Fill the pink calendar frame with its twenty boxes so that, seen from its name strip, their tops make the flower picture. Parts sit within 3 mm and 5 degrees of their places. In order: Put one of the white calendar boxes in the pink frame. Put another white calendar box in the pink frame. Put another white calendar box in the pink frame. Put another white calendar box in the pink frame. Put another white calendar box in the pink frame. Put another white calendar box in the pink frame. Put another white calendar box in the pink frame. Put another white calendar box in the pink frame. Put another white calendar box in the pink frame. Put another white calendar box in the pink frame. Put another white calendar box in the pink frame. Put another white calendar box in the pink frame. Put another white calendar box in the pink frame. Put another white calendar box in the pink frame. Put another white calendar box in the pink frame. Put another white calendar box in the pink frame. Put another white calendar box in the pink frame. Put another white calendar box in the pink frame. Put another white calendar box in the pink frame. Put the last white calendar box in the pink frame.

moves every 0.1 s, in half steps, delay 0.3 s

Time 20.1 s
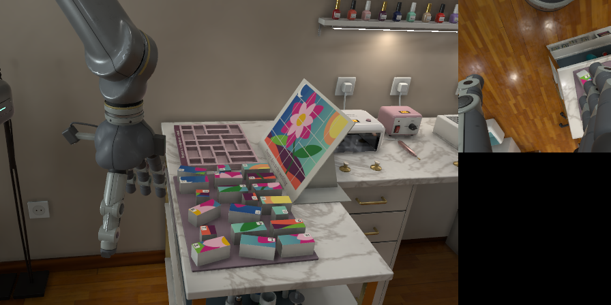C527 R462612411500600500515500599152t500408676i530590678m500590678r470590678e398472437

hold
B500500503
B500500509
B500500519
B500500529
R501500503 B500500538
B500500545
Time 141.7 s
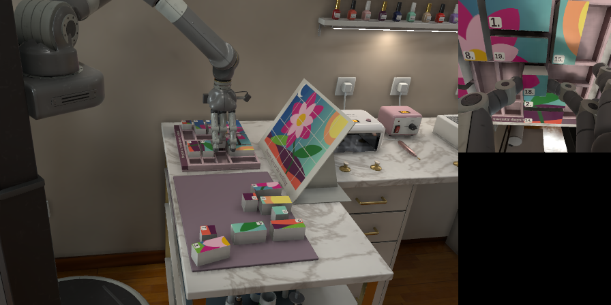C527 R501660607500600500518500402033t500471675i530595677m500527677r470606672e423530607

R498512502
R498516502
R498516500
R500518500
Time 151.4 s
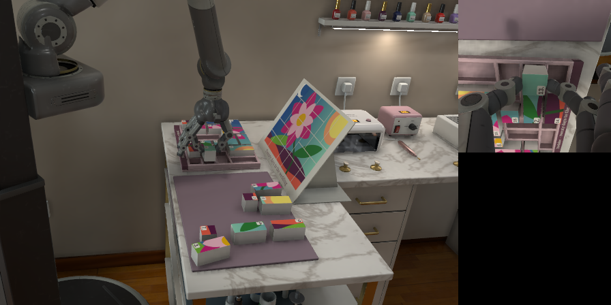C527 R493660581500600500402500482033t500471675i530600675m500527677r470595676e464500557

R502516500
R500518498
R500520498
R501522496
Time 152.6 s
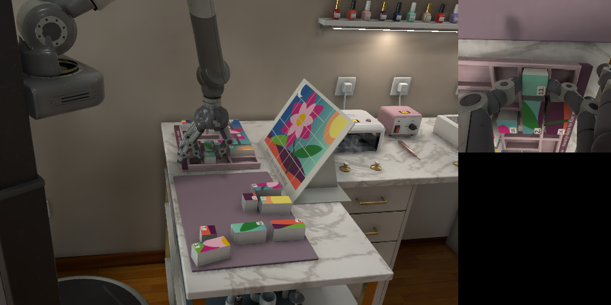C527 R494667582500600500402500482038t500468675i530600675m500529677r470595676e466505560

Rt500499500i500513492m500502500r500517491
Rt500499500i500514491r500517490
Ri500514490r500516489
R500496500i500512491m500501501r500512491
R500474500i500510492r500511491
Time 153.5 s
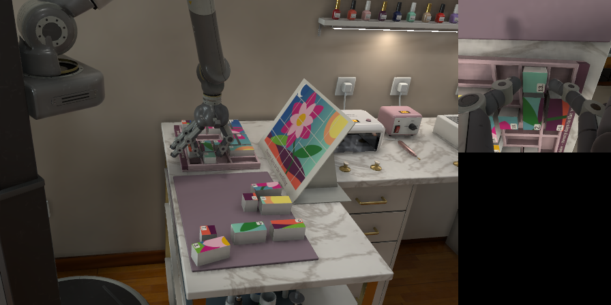C527 R494661582501600499402500482043t500466675i530623659m500532678r470622659e464501558

R549484438500546500500
R562494418500558500500i500503497
R572498404500568500500
R577500397500572500500e528514455
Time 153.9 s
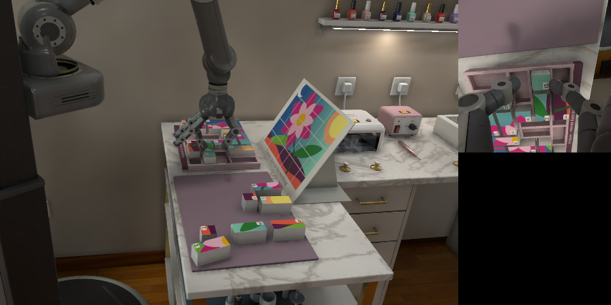C527 R501654573500600499400500504043t500466675i530624657m500532678r470625657e463496550

R577500397500572500500e528518457
R576500400502570500500e526518458
R576500399502570500500
R577500397500572498500
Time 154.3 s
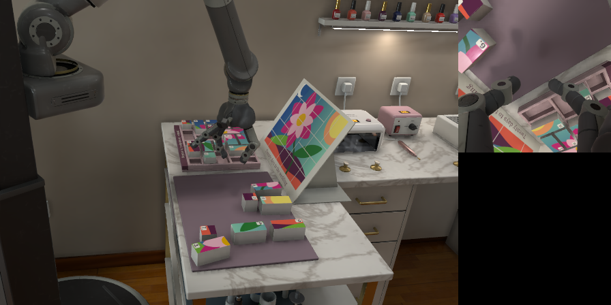C527 R517653551499600499417500555043t500466675i530625657m500532678r470625657e470498540

R576500400498570498500
R566504413500560500500
R554510427500550500500
R537518448500534498500
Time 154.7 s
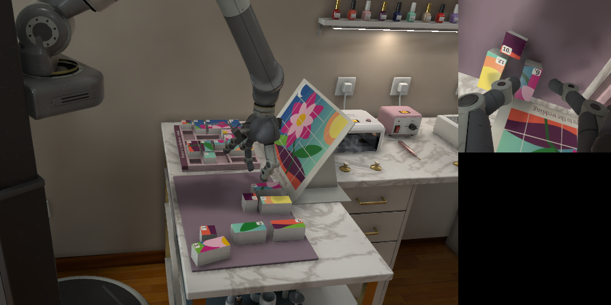C527 R534653528500600500458500591043t500466675i530625657m500532678r470625657e476505532

R522520472500520498500
R510512488
R502504498498502498500
R500500500
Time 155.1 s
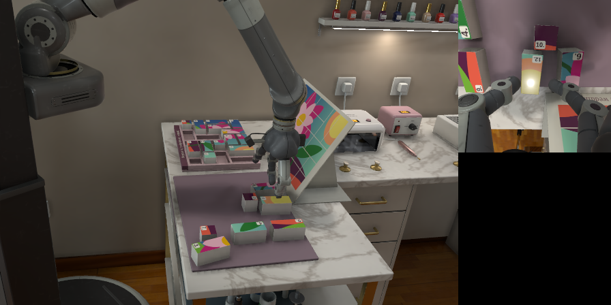C527 R543657517499600501486499599043t500466675i530625657m500532678r470625657e480512527

hold
R500502500
R500516502
R500532502
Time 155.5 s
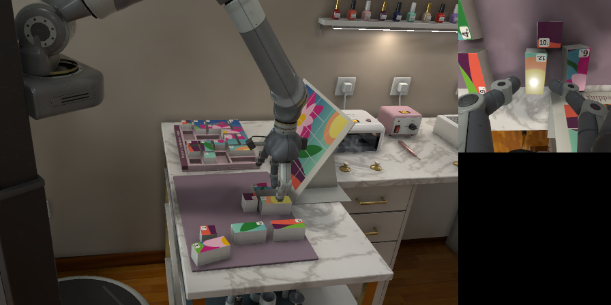C527 R543657516500600500487500599043t500466675i530625657m500532678r470625657e481512528

R500536502
R498528500
R498518500
R500510500t500503501m500495500
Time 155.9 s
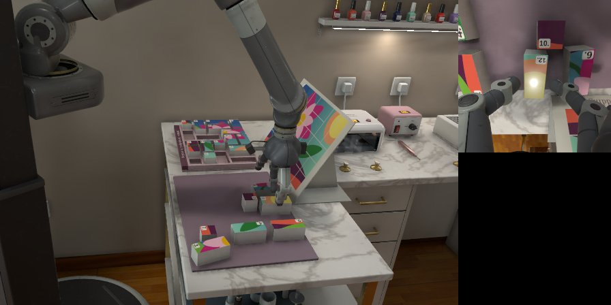C527 R543663516500600500487500599043t500466675i530625657m500532678r470625657e483516527

R500504500t500504501
Rt500504500m500494500
Rt500501500m500498500
R500500500t500504499i500498502m500494498r500499501
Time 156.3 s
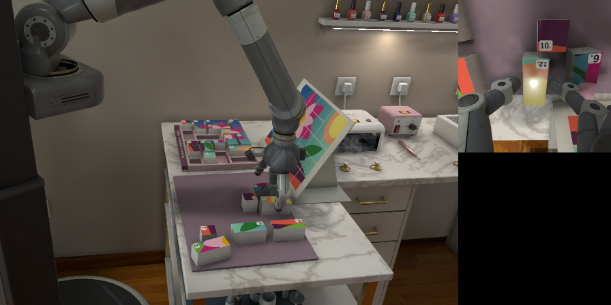C527 R543666516500600500487500599039t500467676i530625657m500529678r470625657e484518527

Rt500508498i500493506m500488496r500495504
Rt500510497m500485495r500491508
Rt500510497i500492506
R500496500t500510497i500492506m500485496r500492506
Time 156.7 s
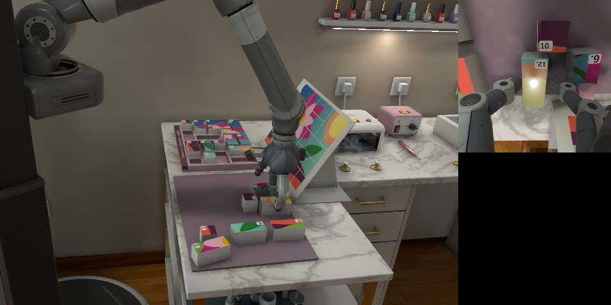C527 R543666516500600500487500599034t500469676i530623658m500527678r470623658e484518527

R500482500i500492506r500492506
R500462500i500492505r500492506e489474506
R498446500i500492505r500492505e483464509
R498442502i500492505r500495503e479460507
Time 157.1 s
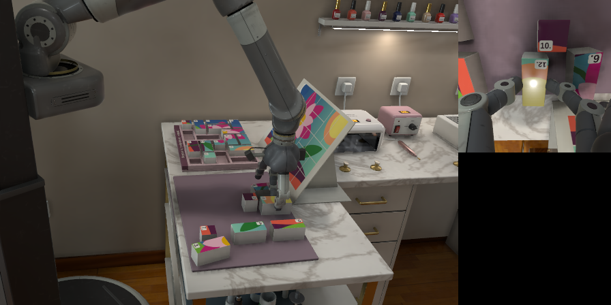C527 R543663516500600500487500599032t500470676i530612667m500526678r470612667e483517527

R498452510i500492505m500486496r500498501e481468509
R493468523t500509498i500492505m500487496r500496502e486478514
R487482547i500493504e486484528
R480490570500498502500r500496502e486486541
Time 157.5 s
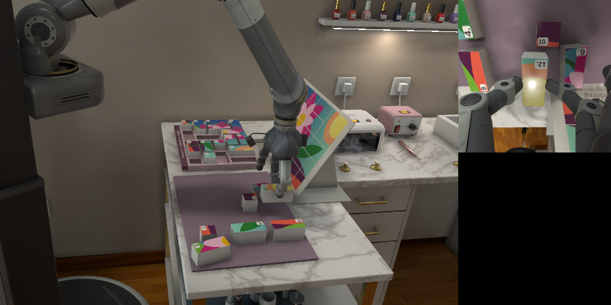C527 R543653517500600500486500599032t500470676i530604672m500526678r470606671e479509529

R475496591r500496502e482488553
R471500603500498500500t500508498m500488496r500496502e479492560
R468502608r500496502e477494562
R470500610500498500500e477496562
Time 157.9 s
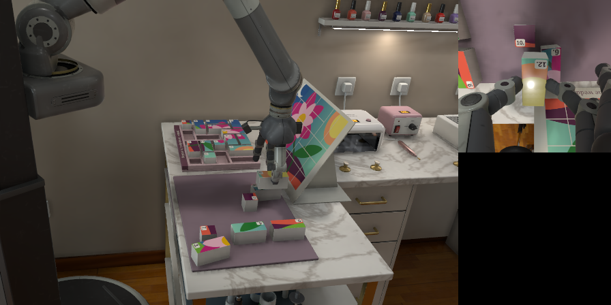C527 R539650532500600500486500599033t500470676i530598676m500526678r470602673e475506537

R468502610r500497501e475498562
R468502610500496500500e475504562
R470500610r500498501e473504561
R471500605502498500500r500498501e474508557
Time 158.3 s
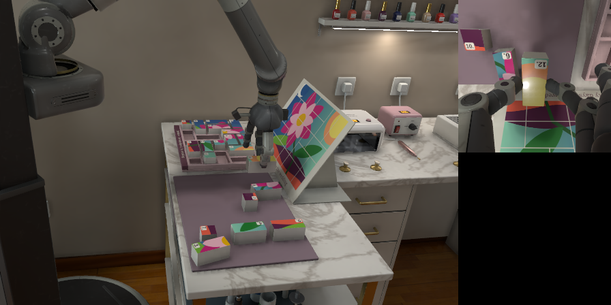C527 R532651556500600500485500599033t500470676i530597676m500526678r470598675e470505551

R472506593502498502500
R477510576
R486512553500498500500
R491518532500498498500
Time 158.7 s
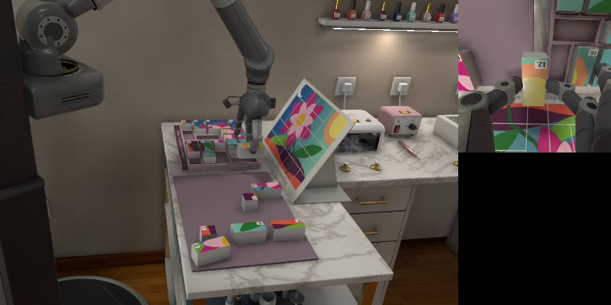C527 R525651579500600500483500598033t500470676i530597676m500526678r470595676e464506564

R492530513502500490500
R492536503504500483500
R496522499504500487500
hold
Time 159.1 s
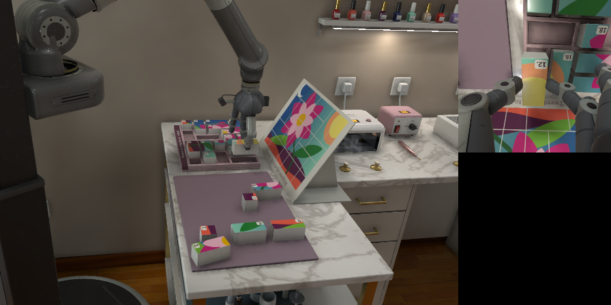C527 R523657587504600501482500598033t500470676i530597676m500526678r470595676e462509569

R502498498
hold
hold
R498510500
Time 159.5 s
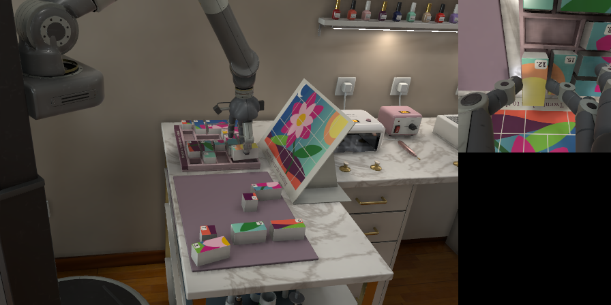C527 R523659587508600502482500598033t500470676i530597676m500526678r470595676e462509569

R498518500500502500500
R498514500
R496506501
R500502500497500509500
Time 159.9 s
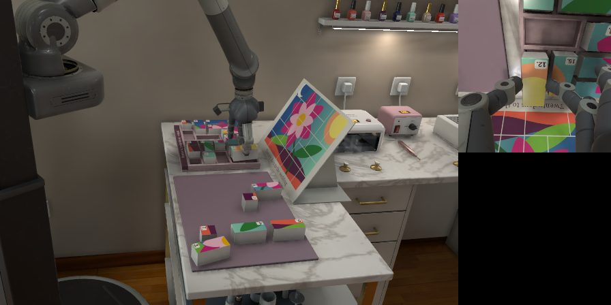C527 R522661587508600502483500598033t500470676i530597676m500526678r470595676e463510570

R504504501496500517500t500506498m500491497
R506504501498500512500t500502499m500497499
Rt500499500m500501500
Rt500498500m500502500
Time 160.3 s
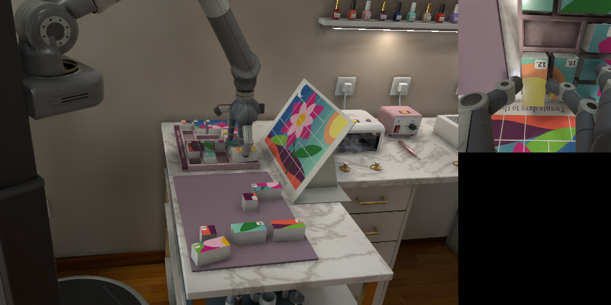C527 R523662587503600500483500598033t500470676i530597676m500526678r470595676e465513570

R498500500500500500500t500496500m500503500
Rm500503500
hold
Rt500499500i500513492m500502500r500514492
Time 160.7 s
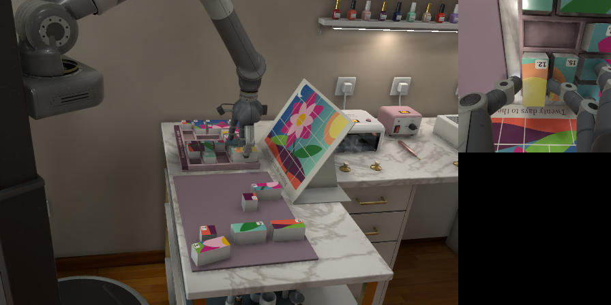C527 R523662587500600500483500598038t500468676i530597676m500529678r470595676e465514570

Ri500516490r500517491
R502500500i500516490r500517490
Ri500516489r500516489
Ri500512491r500513490
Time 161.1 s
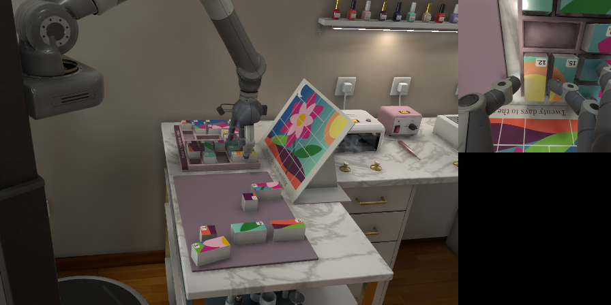C527 R523662587500600500483500598042t500466676i530609669m500532678r470608670e465514570

Ri500509493r500511491
R500498500
R500490500i500503497
R500478498
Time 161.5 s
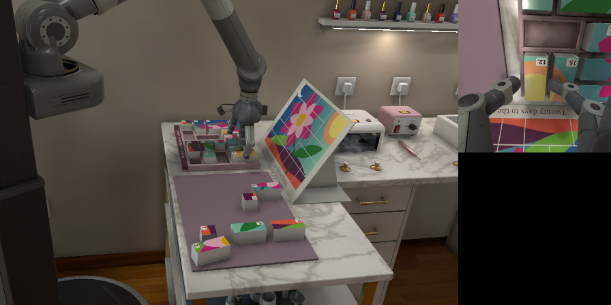C527 R523662587500600500483500598043t500466676i530622660m500532678r470622660e465514570

R502464490
R504458475i500504497
R511468450
R517484427i500503497
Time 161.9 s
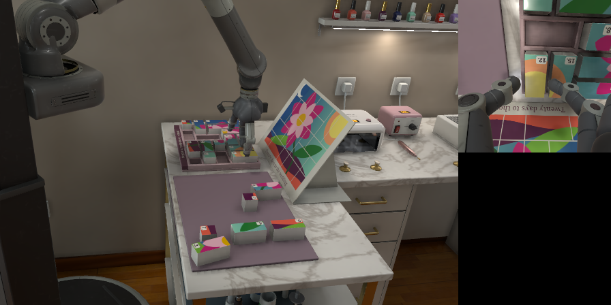C527 R523657586501600500482500598043t500466676i530622660m500532678r470624657e464511568

R524496405i500501499e523490452
R526500391e526492445
R525500385
R525500383
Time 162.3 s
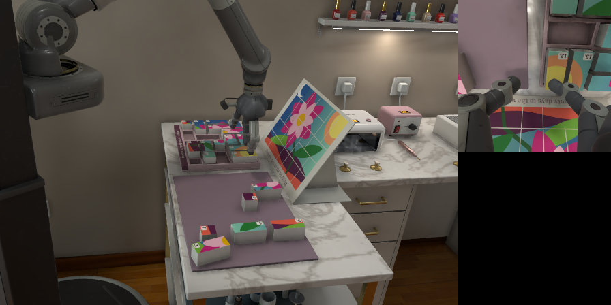C527 R527653571501600500482500598043t500466676i530625656m500532678r470624657e466506560

R525500385
R527500387
R527500387
R525502383
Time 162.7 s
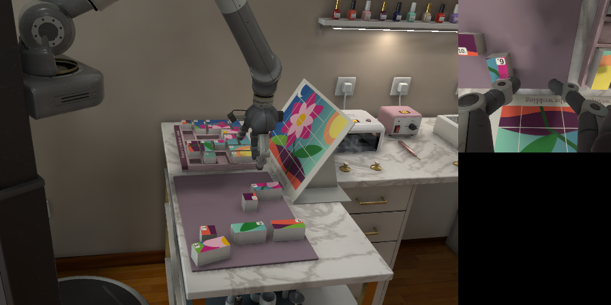C527 R532653545500600500482500598043t500466676i530625656m500532678r470624657e473505545

R525500385e519512438
R527500385500502500500
R527500385
R525502387
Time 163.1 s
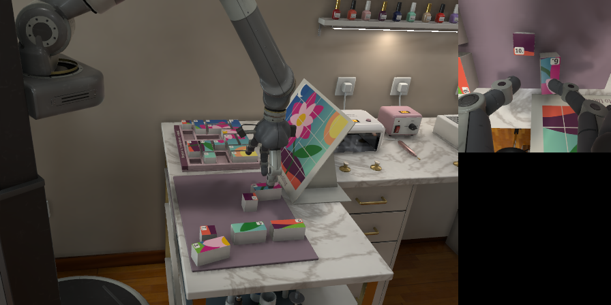C527 R538653520500600500482500598043t500466676i530625656m500532678r470624657e477506529

R521506400
R516510421
R512516446
R507520469
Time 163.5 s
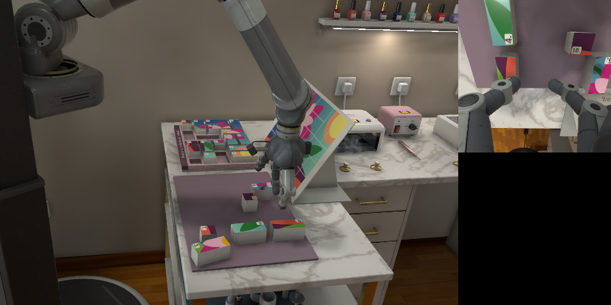C527 R544654496500600501483499599043t500466676i530625657m500532678r470624657e481511514

R504514487
R501504496
hold
hold
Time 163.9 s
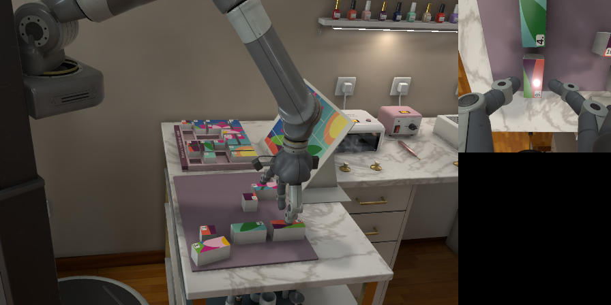C527 R546657487500600501483499599043t500466676i530625657m500532678r470624657e482515509

R500522500
R502540500500498500500
R502540500
R502528500
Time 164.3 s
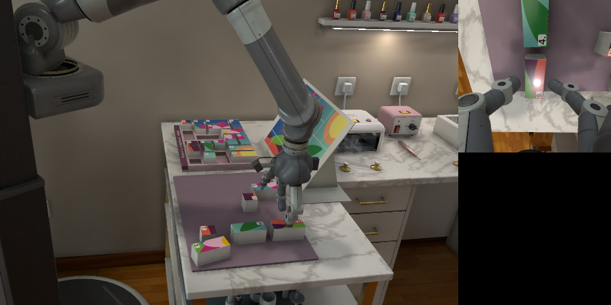C527 R546659487500600500483500599043t500466676i530625657m500532678r470624657e483517509

R498518500
R500510500t500504500m500496500
R500506500t500505500m500495500
Rm500495500
